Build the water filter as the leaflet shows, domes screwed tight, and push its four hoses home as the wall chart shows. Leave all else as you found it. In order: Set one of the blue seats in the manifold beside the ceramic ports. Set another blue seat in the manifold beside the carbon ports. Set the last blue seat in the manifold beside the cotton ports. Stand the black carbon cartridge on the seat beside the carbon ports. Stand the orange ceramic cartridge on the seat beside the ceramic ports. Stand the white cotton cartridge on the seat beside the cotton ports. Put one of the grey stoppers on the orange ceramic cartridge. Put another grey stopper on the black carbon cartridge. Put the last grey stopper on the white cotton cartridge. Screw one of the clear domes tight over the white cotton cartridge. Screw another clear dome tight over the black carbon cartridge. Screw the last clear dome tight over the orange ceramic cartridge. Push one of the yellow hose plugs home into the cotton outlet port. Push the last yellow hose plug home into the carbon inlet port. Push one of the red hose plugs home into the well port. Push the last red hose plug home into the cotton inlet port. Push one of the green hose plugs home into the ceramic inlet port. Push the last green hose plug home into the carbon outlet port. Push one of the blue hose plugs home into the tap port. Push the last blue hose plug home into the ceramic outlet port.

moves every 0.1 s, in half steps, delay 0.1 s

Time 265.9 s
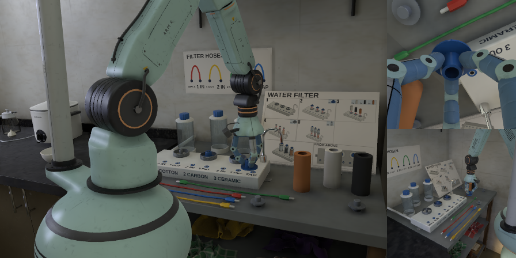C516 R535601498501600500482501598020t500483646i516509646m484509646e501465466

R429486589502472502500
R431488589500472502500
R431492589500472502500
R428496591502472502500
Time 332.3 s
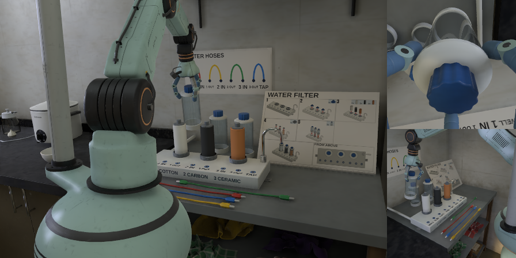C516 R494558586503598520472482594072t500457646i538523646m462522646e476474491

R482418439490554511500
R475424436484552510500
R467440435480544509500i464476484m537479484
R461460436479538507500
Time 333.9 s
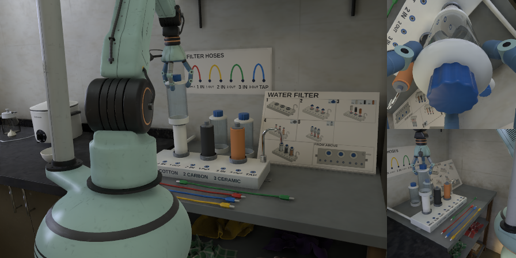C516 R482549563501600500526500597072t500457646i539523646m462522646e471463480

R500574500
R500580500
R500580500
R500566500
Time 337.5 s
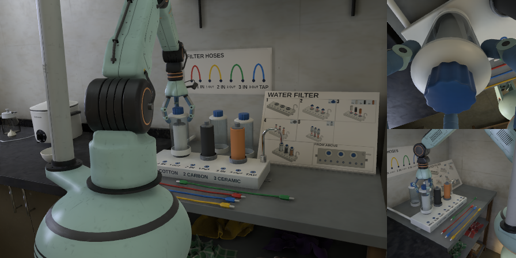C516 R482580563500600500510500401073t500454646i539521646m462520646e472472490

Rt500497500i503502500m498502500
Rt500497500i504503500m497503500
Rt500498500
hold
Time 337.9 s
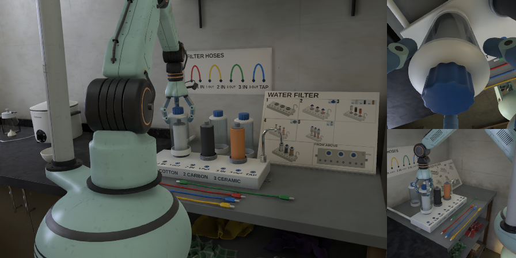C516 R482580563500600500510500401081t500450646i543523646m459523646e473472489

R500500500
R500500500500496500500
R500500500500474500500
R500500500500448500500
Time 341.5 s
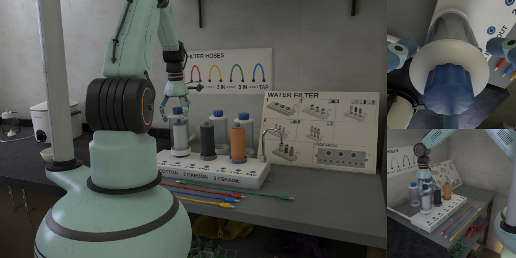C516 R482580563500600500446500416084t500450646i544525646m456525647e473472489

Rt500506501i495497501m505497500
Rt500512501i489494501m511494500
Rt500504500i497499500m503499500
Rt500508498i491495498m510495498
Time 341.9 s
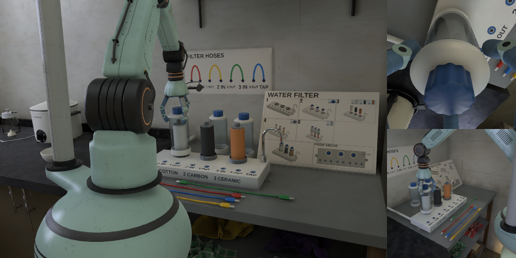C516 R482580563500600500445500416076t500454647i539523647m460523647e473472489

Rt500520494i476486492m525486492
Rt500532490i464479484m538478484
R500500498500504500500
R500500498500526500500m536479485
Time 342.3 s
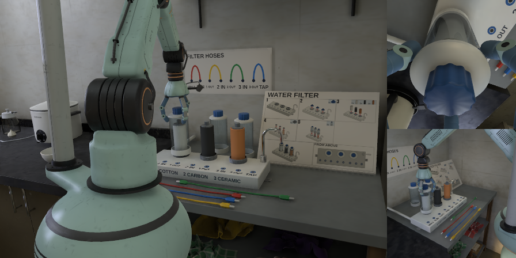C516 R482580563500600500445500417072t500455646i538521646m461522646e473472489

R500500498500552500500
R500500498500578500500i465480485
R500500498500596500500
R500500498500604502500
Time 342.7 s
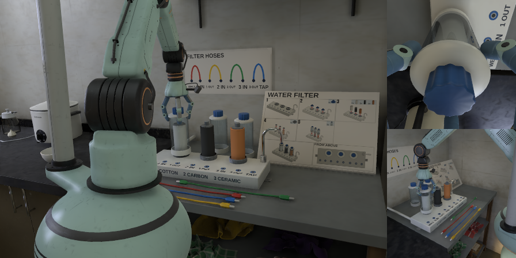C516 R482580563500600501410500456072t500456646i537522646m461522646e472472489

R500500498500608502500
R500500498500608502500
R500500498500606502500
R500500498500606502500
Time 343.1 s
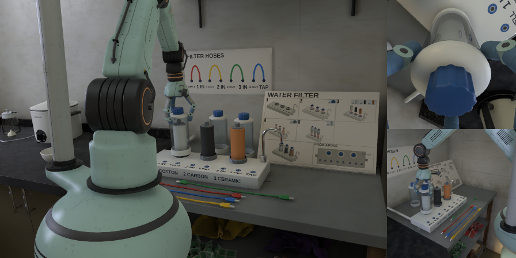C516 R482580563500600500406500534072t500456646i537522646m461523646e472472489

R500500498500606500500t500529491m536477484
R502500498500606500500
R502500498500608502500
R503500496500606502500
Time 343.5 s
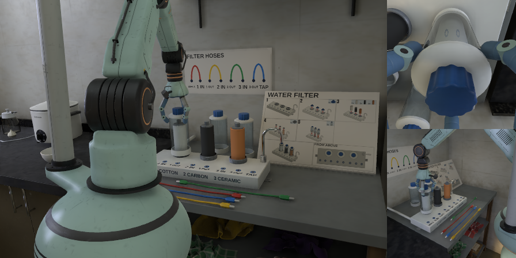C516 R482581563501600500457500590072t500456646i538522646m461523646e472472490

R503500496500608502500
R503500496500606502500
R503500496500606500500
R503500496500606500500
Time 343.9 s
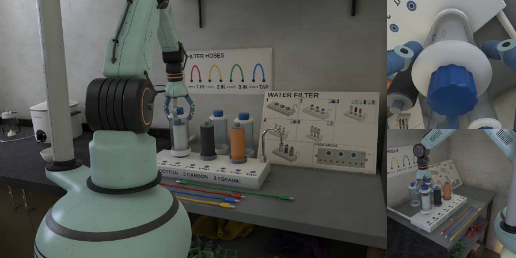C516 R482581563501600500534500594072t500457646i539522646m462523646e472472490

R503500496502606502500
R503500496502606502500
R503500496500608502500t500528492i463480485
R501500496500606500500
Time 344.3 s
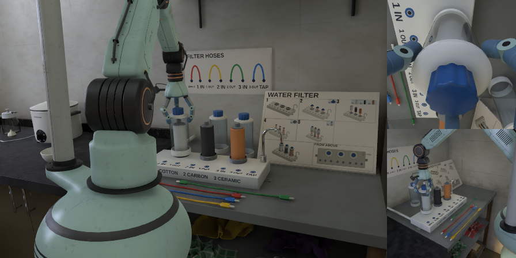C516 R482581563500600500586500551072t500456646i539522646m462523646e472472490

R501500496500606500500i462480484m534476485
R501500494500606502500
R501500494500608502500
R501500496500606500500
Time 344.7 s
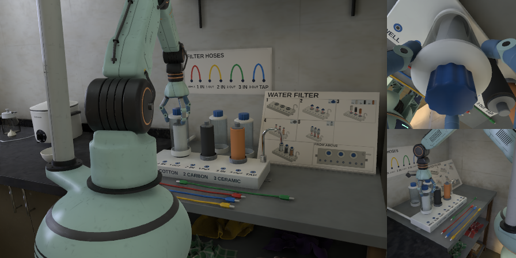C516 R482581563499600500594500465072t500456646i539521646m462523646e473472490

R501500496500606500500
R501500496500606500500
R501500496500604500500
R499500496500590500500
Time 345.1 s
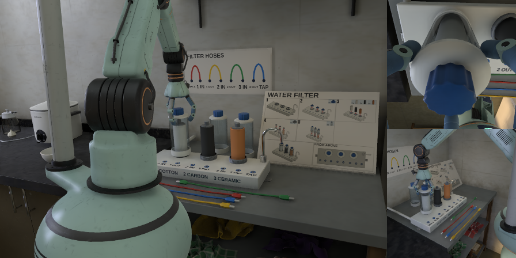C516 R482581563500600500542500409072t500455646i538521646m462522646e473472490

R499500496500572500500t500530491i463481484m534477485
R499500496500542500500
hold
R498500498
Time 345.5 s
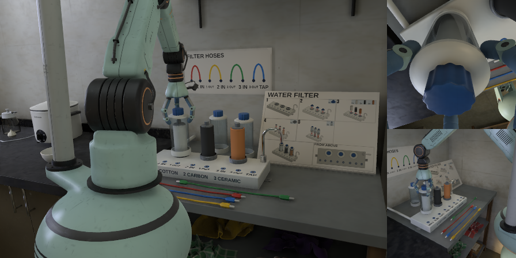C516 R482581563500600500509500400072t500455646i538521646m461521646e473472490

hold
Rt500523495i472486491m527483491
Rt500508499i490495498m510494498
Rt500499500i501500500m499500500
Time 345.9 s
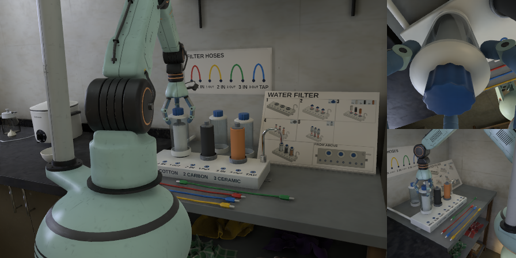C516 R482581563500600500509500400073t500454646i538521646m461521646e473472490

Rt500497500i503501500m497501500
Rt500496500i503502500m496502500
Ri502502500
R500500500
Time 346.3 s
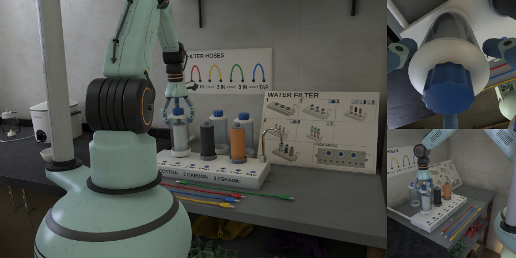C516 R482581563500600500509500400081t500450646i541523646m457523646e473472490

Rt500501500i502502500m499501500
R500500500500496500500t500501500m500501500
R500500500500474500500
R500500500500448500500m500501500
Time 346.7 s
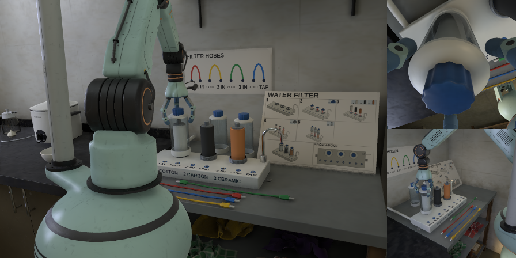C516 R482581563500600500517500402083t500450646i543524646m457524646e473472490

R500500500500422500500
R500500500500404500500
R500500500500398500500
R500500500500396500500
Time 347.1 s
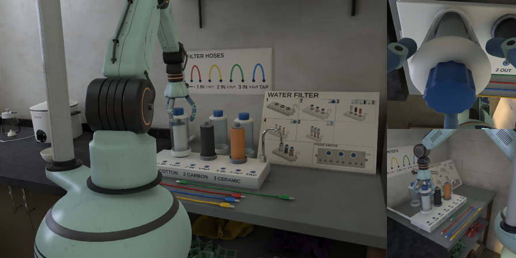C516 R482581563500600500575500433083t500450646i543525646m457524646e473472490

R500500500500396498500
R500500500500394498500
R500500500500396500500
R500500500500396500500
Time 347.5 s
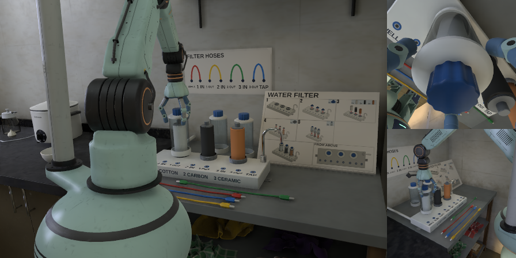C516 R482581563500600500600500496083t500450646i543525646m457524646e472472490

R500500500500394500500
R500500500500394500500
R500500500500396500500
R500500500500396498500
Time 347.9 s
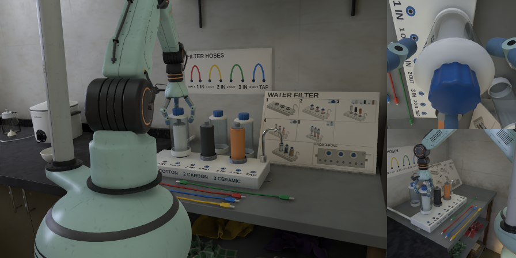C516 R482581563500600500566500575083t500450646i543525646m457524646e473472490

R500500500500396498500
R500500500500394500500
R500500500500394500500
R502500500500396498500
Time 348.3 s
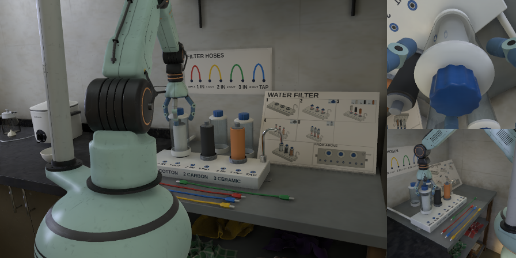C516 R482581563500600500494500600083t500450646i543525646m457524646e473472490

R500500500500396498500
R500500502500396498500
R500500502500394498500
R500500500498394498500
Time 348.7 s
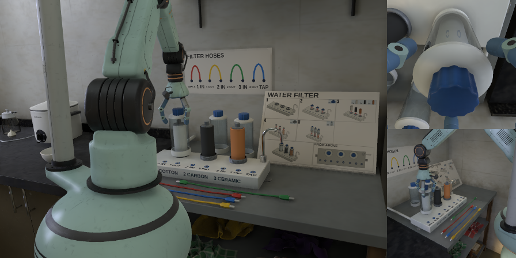C516 R482581563500600501425500566083t500450646i543525646m457524646e472472490

R500500498498396500500
R500500500500396500500
R500500500500396500500
R500500500500396498500
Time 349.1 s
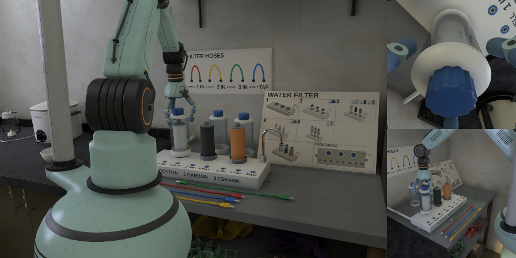C516 R482581563500600500400500504084t500450646i543525646m457524646e473472490

R500500500500394498500
R500500500500396498500
R500500500500410500500
R500500500500428500500
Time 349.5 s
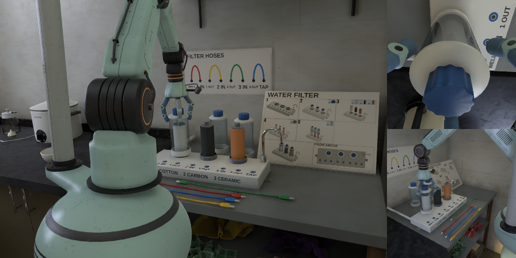C516 R482581563500600500431500428084t500450646i543525646m457525646e473472490

R500500500500460500500
hold
hold
R500500500500500500500t500506500i495497500m506497500
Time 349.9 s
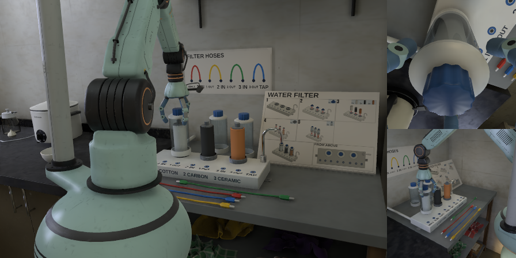C516 R482581563500600500445500417084t500450646i543525646m457525646e473472490

Rt500503500i496498500m504498500
Rt500513499i483490498m517491498
Rt500524494i471483491m529483491
R500500498500504500500t500532490i464479484m538478484
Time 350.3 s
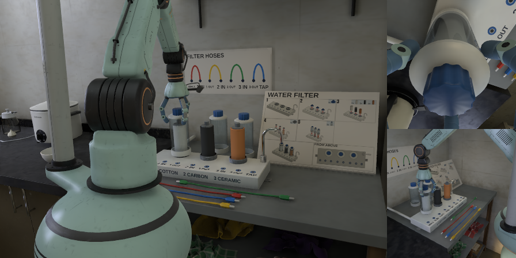C516 R482581563500600500445500416073t500454646i537521646m461523646e473472490

R500500500500526500500i465480485m537478484
R500500500500554500500
R500500498500580500500m536477484
R500500498500596500500t500530491
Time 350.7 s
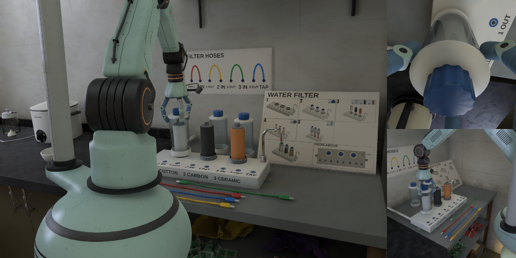C516 R482581563500600500419500442072t500455646i536521646m461523646e473472490

R500500498500602500500
R500500498500606502500
R502500498500604502500
R502500498500606500500
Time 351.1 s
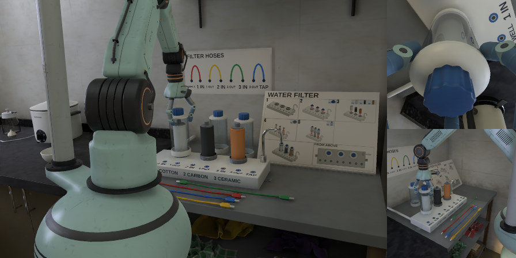C516 R482581563500600500401500515072t500456646i536522646m461523646e473472490

R502500498500606500500
R502500498500604502500
R502500498500604502500
R503500496500606500500m536475484
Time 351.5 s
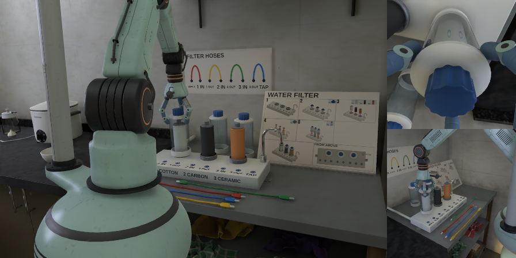C516 R482581563500600500441500581072t500456646i537522646m462524646e472472490

R503500496500606500500
R503500496500606502500
R503500496500604502500
R503500496500604500500
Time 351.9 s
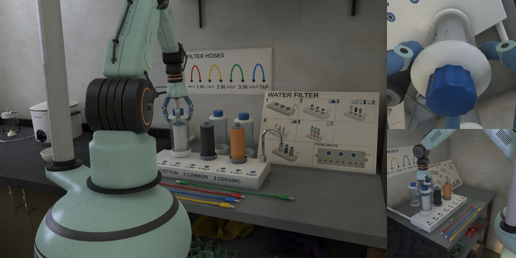C516 R482582563500600500516500599072t500456646i537522646m462524646e472473490

R503500494500606500500
R503500494500606502500
R503502494500604502500i464479484m535473484
R501502494500606500500
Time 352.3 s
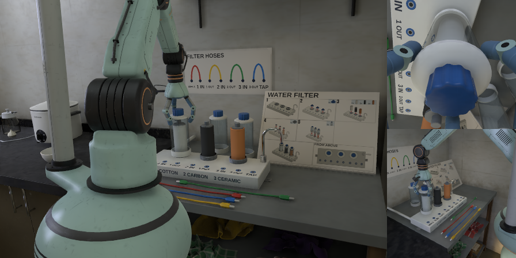C516 R482582563500600500581500558072t500456646i538522646m462524646e473473490

R501500494500604500500
R501502494500604502500
R501502494500604502500
R501502494500604500500
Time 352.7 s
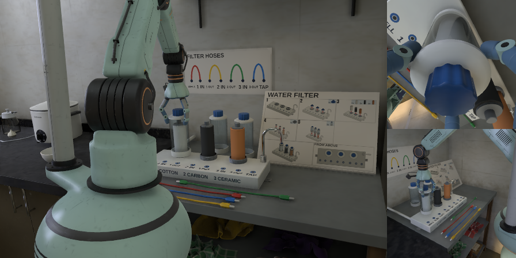C516 R482582563500600500599500484072t500455646i537521646m462523646e473473491

R499502494500606500500
R499502494500606502500i464481484m534474484
R499502496500604502500
R499502496500604500500
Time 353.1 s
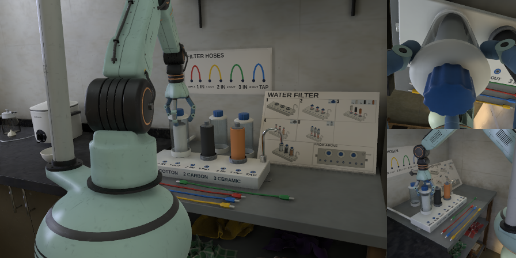C516 R483582563500600499558500418072t500455646i537521646m462523646e473473491

R499502496500590500500
R498502498502570500500
R498500498500540500500
R498500498500514500500
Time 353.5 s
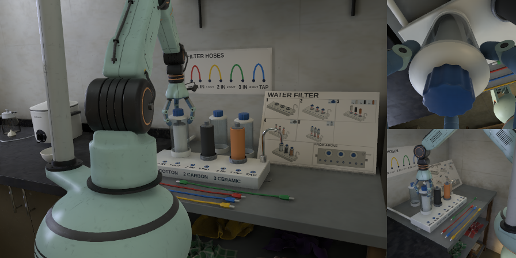C516 R483582563500600500510500400072t500455646i536521646m461522646e473473490

hold
hold
Rt500516497i481490495m519486495
Rt500501500i500500501m500500501
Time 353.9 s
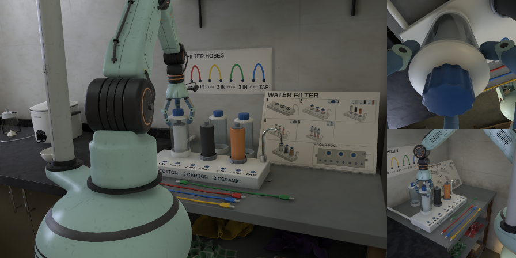C516 R483582563500600500509500400072t500454646i537521646m461522646e473473490

Rt500498500i502501500m498501500
Rt500496500i503502500m497502500
Ri503502500m497502500
hold
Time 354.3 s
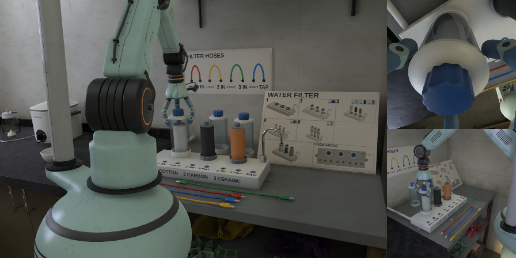C516 R482582563500600500509500400080t500450646i540523646m458524646e473473490

Ri503502500
hold
R500500500500486500500
R500500500500462500500
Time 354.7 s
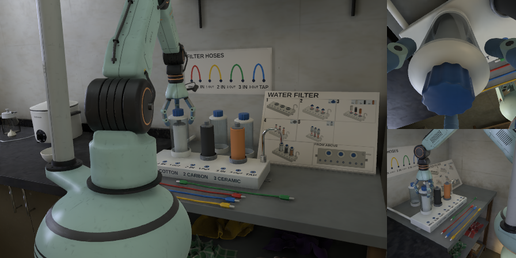C516 R482582563500600500513500401083t500450646i542524646m457524647e473473490

R500500500500434500500
R500500500500410498500
R500500500500398498500
R500500500500396500500
